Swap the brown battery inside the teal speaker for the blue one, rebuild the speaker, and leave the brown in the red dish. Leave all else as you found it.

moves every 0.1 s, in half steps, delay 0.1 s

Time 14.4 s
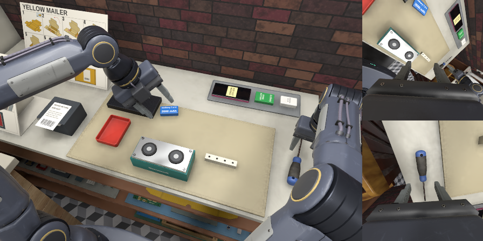C552 R587666350500600501411499545062e550588283 L482622359545589507582456536060e390573315

L530452431517524486500
L527456437515524487500
L522466454512518489500
L512480472507510495500
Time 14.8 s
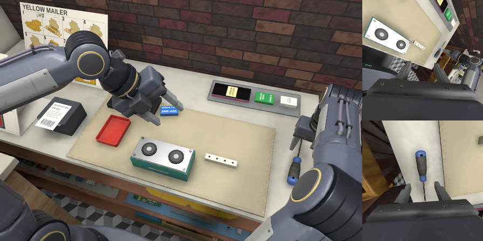C552 R587666350500600501411499545062e550588283 L490611344556582508581443513060e386571306

hold
hold
hold
R499514498
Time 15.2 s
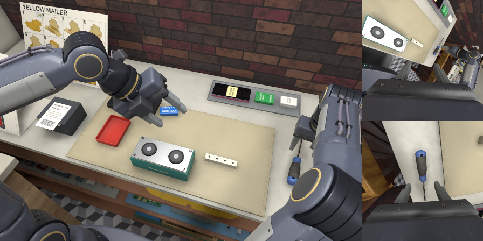C552 R587666350500600501411499545062e550588283 L490610343556582508581443511060e386571306

R497530499
R498540501497498499500
R498546501
R498546501
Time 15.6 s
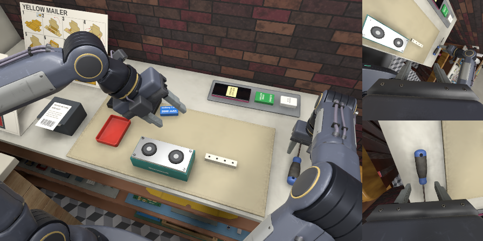C552 R587675350500600499410500544062e551591286 L490610343556582508581443512060e386571306

R499542498
R499534498
R499526498
R499514498
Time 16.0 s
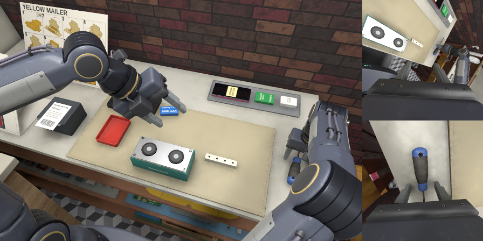C552 R587683350500600499410500544062e552593287 L490610343556582508581443512060e386571306

hold
hold
R497498499500500500460
R497498499500500500460
R500498500500500500460
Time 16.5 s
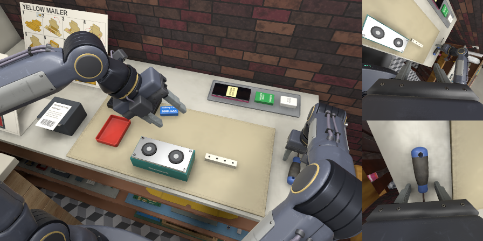C552 R587684350500600499410500544062e553593288 L490610343556582508581443512060e386571306

R500498500500500500460
R499498498500500500460
hold
hold
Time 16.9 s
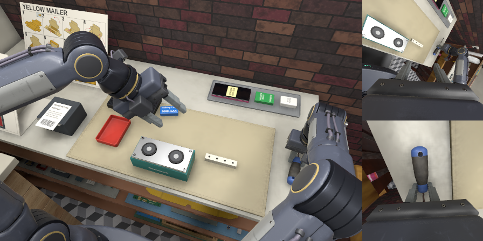C552 R587684351500600499410500544027e553594288 L490610343556582508581443512060e386571306

hold
hold
hold
R499476498
R499450498
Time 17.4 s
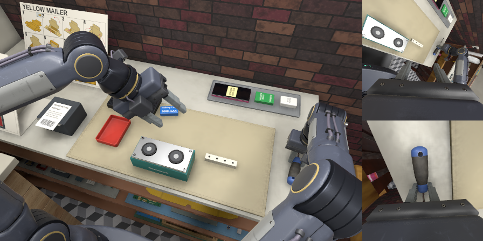C552 R587684350500600499410500544026e552593287 L490610343556582508581443512060e386571306

R497428499
R494416499
R480414499501506504500
R464420498498512511500
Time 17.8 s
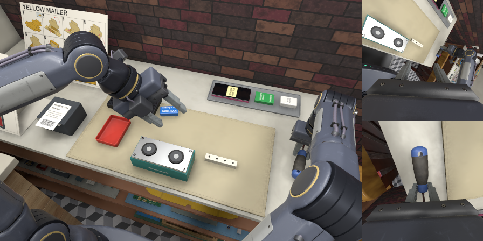C552 R587668350499600500411500545026e549588284 L490610343556582508581443512060e386571306

R442438496495518518500
R423458494493524522500
R415468493493528525500
R415472493493528525500
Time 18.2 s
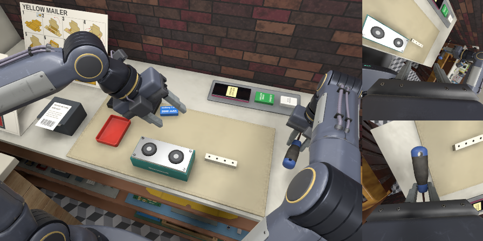C552 R573656350485599497419490558026e546585282 L490610343556582508581443512060e386571306

R416476495490526524500
R415474493488526525500
R415474493488526525500
R418474493487526523500
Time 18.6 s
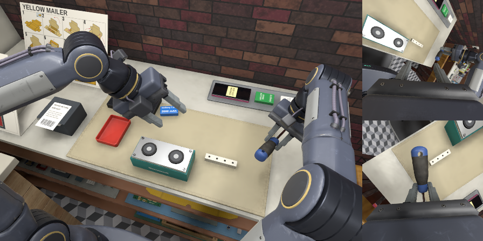C552 R557651349469595495434482573026e544583281 L490610343556582508581443512060e386571306

R418474493485524525500
R418472493485524525500
R416472495483524524500
R418472493481522522500
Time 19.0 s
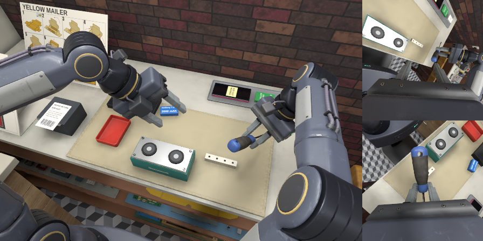C552 R539646348451587493453481586026e542581279 L490610343556582508581443512060e386571306

R419474492481520522500
R418472493480520524500
R419472495480520524500
R421472494479520522500
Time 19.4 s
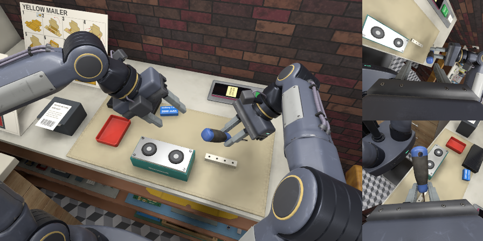C552 R518639346434574489473489596026e539579278 L490610343556582508581443512060e386571306

R428474494479518519500
R438478494482514517500
R466486497491508511500
R489494498
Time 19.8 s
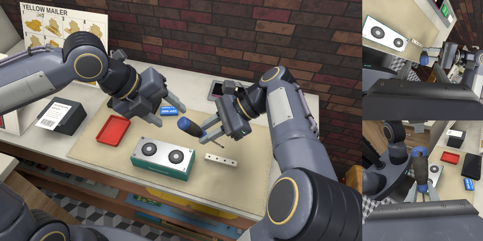C552 R504634345423563488485500599026e537578277 L490610343556582508581443512060e386571306

R499498498500500500500
hold
hold
hold
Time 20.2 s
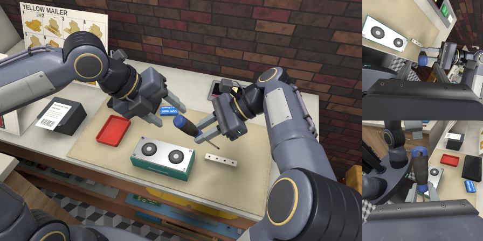C552 R503634346422562488485501599026e537578277 L490610343556582508581443512060e386571306

hold
L506512498501500497500
L516526499
L523538501499498498500
L528544502
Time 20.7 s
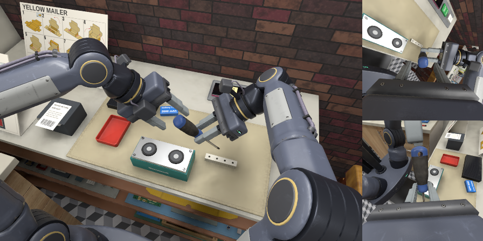C552 R503634346422562488485501599026e537578277 L493616344557582508581442512060e388571308

L531544503500500500500
L531542503
L526536502
L520530501
